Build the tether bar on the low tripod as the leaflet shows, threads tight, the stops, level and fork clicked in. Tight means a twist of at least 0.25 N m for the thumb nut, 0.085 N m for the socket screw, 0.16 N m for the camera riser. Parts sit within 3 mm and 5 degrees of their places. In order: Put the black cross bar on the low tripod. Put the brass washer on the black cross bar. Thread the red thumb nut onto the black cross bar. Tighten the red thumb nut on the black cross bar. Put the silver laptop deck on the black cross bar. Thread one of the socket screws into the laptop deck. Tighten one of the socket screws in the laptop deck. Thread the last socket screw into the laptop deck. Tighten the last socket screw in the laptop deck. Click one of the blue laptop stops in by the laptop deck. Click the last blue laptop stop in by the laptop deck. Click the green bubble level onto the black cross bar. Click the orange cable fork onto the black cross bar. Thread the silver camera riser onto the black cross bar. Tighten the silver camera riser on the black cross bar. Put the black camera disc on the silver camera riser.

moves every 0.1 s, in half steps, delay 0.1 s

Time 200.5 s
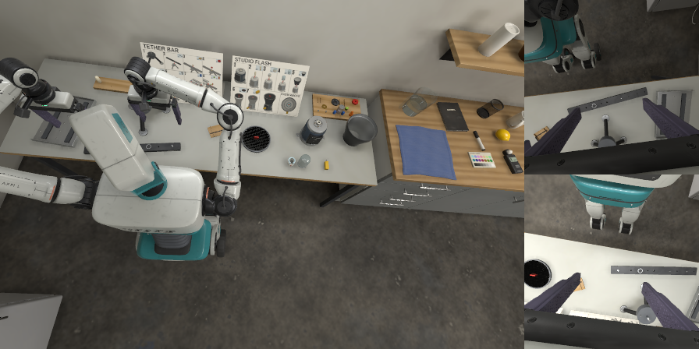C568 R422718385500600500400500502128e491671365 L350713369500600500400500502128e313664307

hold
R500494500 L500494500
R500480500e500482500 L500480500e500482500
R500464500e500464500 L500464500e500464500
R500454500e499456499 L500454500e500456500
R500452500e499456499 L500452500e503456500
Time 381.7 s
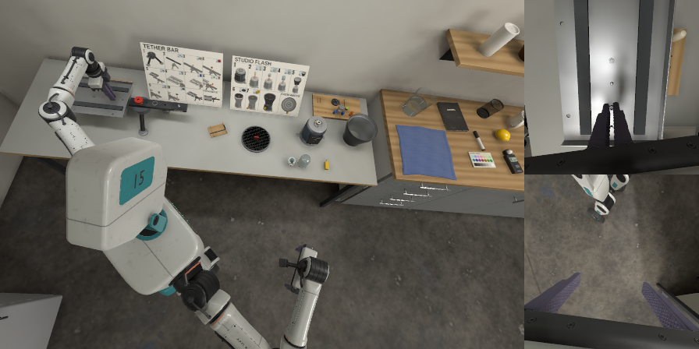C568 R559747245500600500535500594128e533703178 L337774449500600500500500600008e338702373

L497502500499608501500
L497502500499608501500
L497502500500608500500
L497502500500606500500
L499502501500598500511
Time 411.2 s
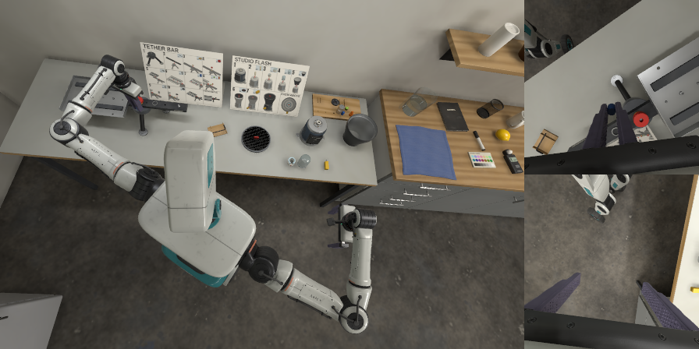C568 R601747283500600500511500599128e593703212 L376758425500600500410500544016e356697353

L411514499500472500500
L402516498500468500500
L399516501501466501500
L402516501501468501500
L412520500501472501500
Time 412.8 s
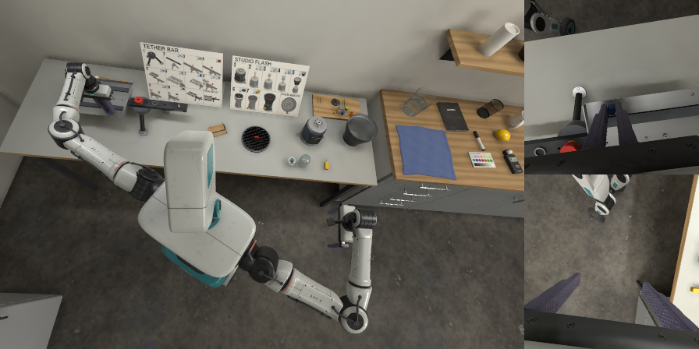C568 R601747283500600500511500599128e593703212 L341772426500600499400500504016e356697353

L499522501
L499522501
L500524503
L500522503
L500510503
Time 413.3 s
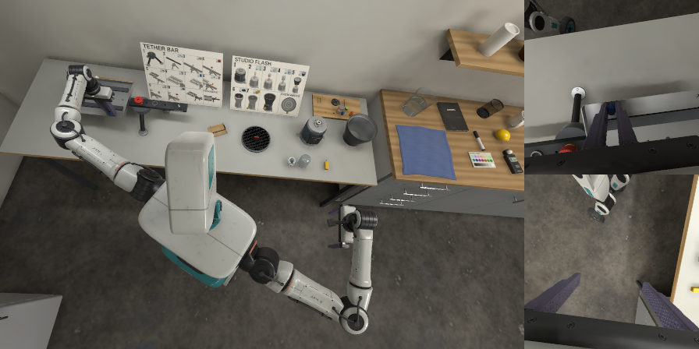C568 R602747283500600500511500599128e593703212 L341773425500600500400500504016e356697353

L500498503
L500494503
hold
hold
L500500500500500500500
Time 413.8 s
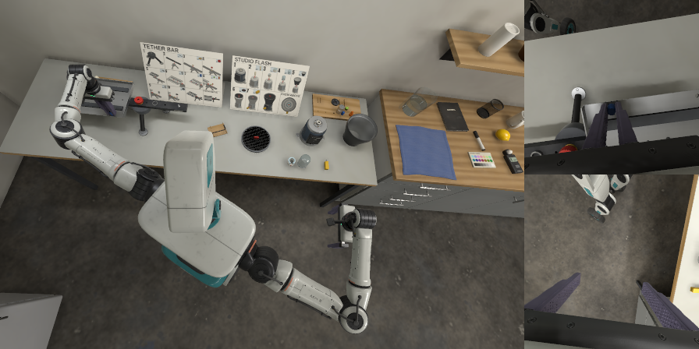C568 R601746283500600500511500599128e593703212 L341773425500600499400500505016e356697353

hold
hold
hold
L500500500500500500512
hold
hold
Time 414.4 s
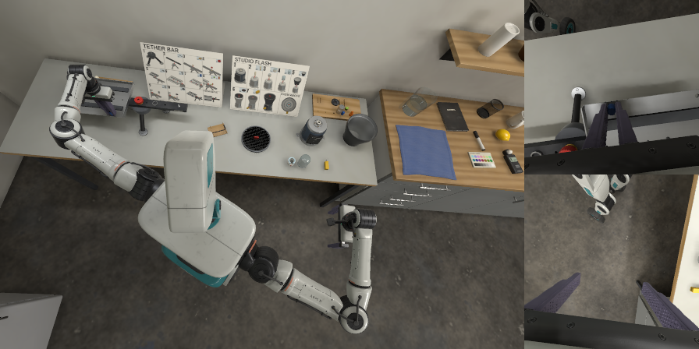C568 R601747283500600500511500599128e593703212 L341773425500600500400500504016e356697352

hold
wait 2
L500498500
L501478501
L504454502500498500500
L533448501500484500500
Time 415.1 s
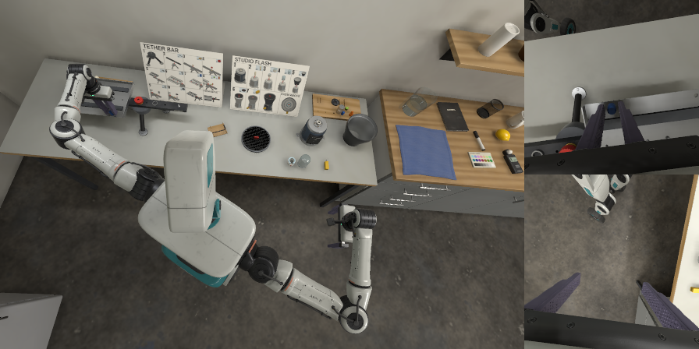C568 R601747283500600500511500599128e593703212 L341771426500600500400500505028e356697352

L569456500500464500503
L595470499500452500500
L603478499500446500500
L606484499500446497500
L601486499500448497500
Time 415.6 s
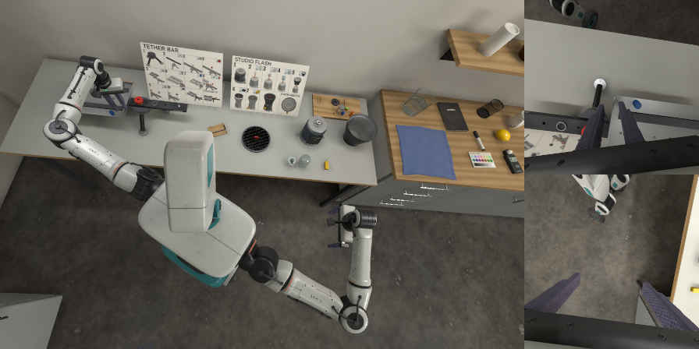C568 R601747283500600500511500599128e593703212 L363760425499600500406499466031e355693351

L582488499499456499500
L561492499499468499500
L534498499500482497500
hold
hold
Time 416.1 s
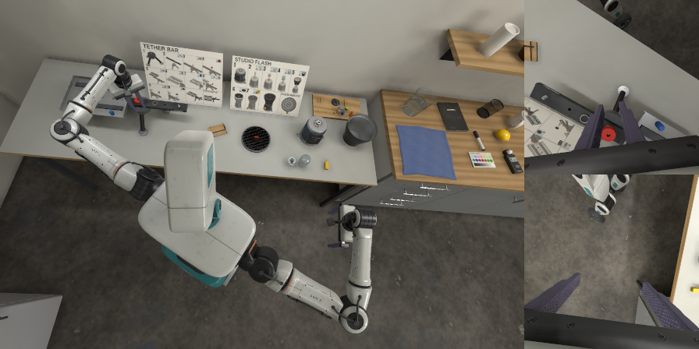C568 R601747283500600500511500599128e593703212 L380758425500600500421500439031e356697353

L500500500
hold
B502500497
B507500489
L501500501 B513500480
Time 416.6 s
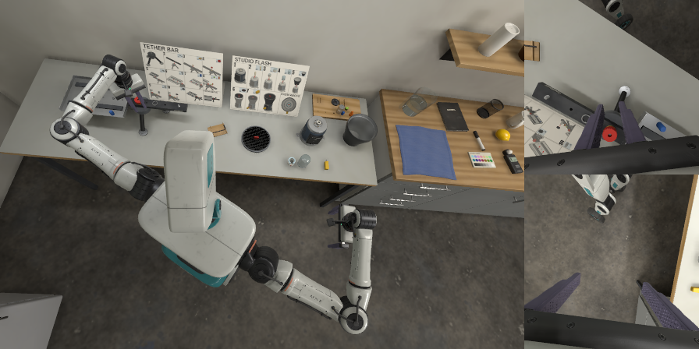C568 R601746283500600500512500599128e593703212 L381758426501600500420501440031e357697354

B519500470
L503500503 B524499462
R501500499 B529498454
L503500500 B534498447
R501502499 B538498440
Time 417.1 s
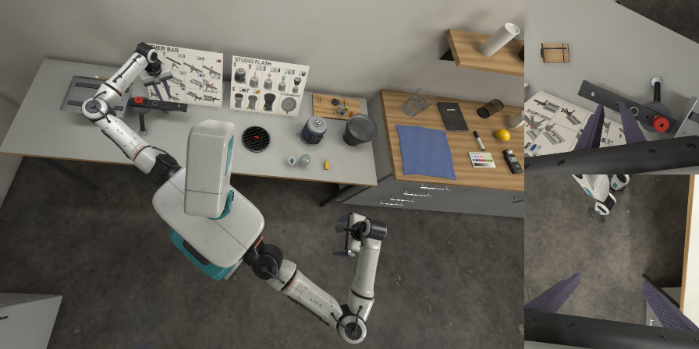C568 R611746272500600500528500596128e590703204 L417758450501600500411501454031e381697383

B541498435
L503500500 B544497430
L503500500 B547497426
B549497423
L501500501 B550496421
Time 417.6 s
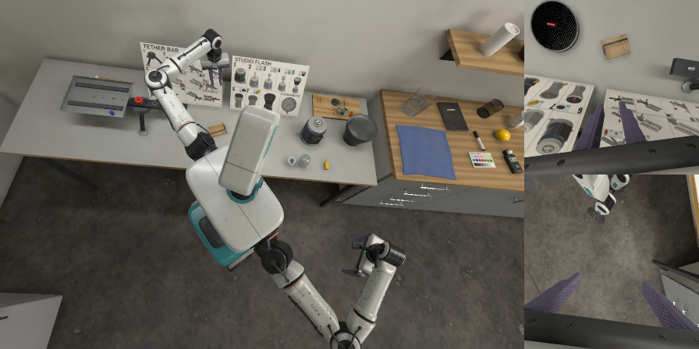C568 R621747254500600500551500586128e585703194 L476758474500600500403500477031e420698415

R499500499 B550496420
B550496420
B549496422
B547497424
B545497427
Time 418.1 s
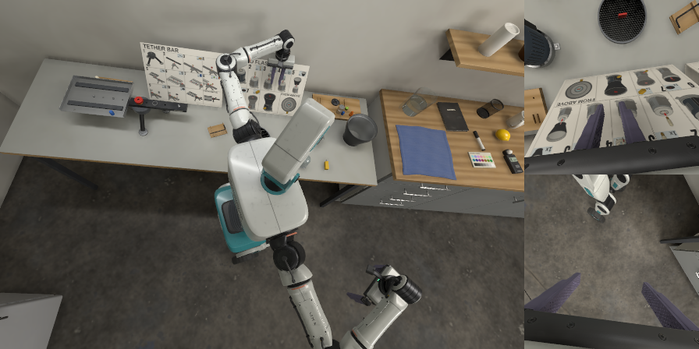C568 R627747229500600500574500567128e574704183 L555758482500600499400500507031e484698443

B543497432
B540498438
B536498443
B531498450
R500500500 L497498500 B526499458
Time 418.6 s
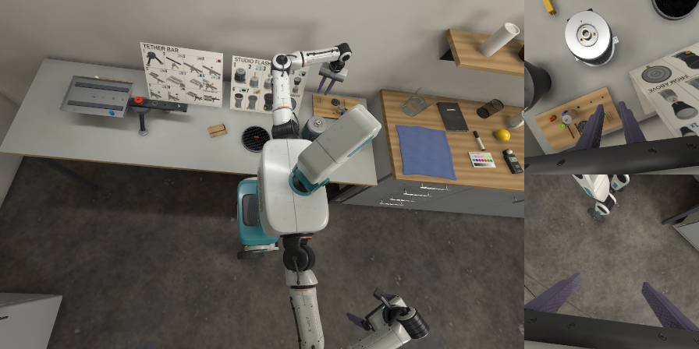C568 R626747207500600500589500545128e562704175 L623758470500600500406500533031e550698451

B521500466
B516500475
L499500501 B511500484
R501500501 L497498503 B505500492
hold
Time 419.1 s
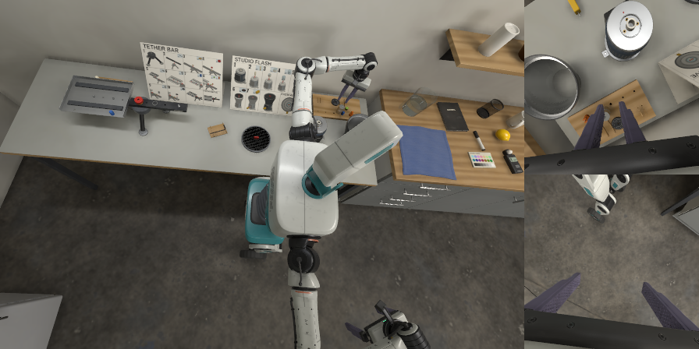C568 R625747200500600500593500538128e558703174 L643758463500600500409500541031e569697449

R499498501 L499500501
L500500500500500500500
hold
hold
hold
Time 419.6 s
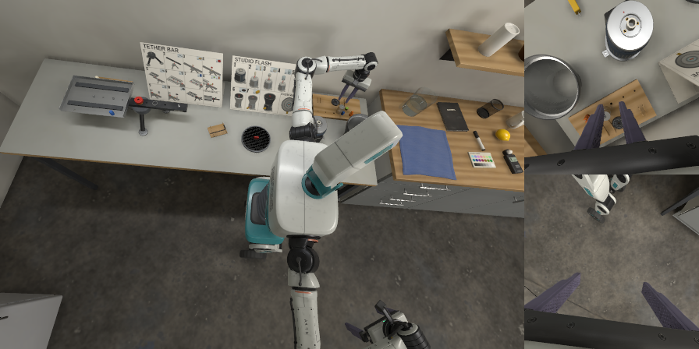C568 R624747201500600500593500537128e558703174 L643758463500600500409500541031e569697449

L503486503500494500500
L508476503500484500500
L518496508500464500500
L529524514500446500500
L536538516500438500500
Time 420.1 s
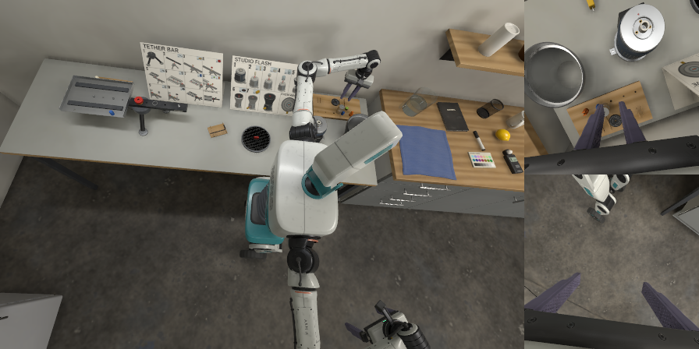C568 R624747200500600500593500537128e558703174 L647757465500600499401500516031e575706449

L536540516501434501500
L535540515501434501500
L536540516501434499500
L534540518501434499500
L534540518503434500500
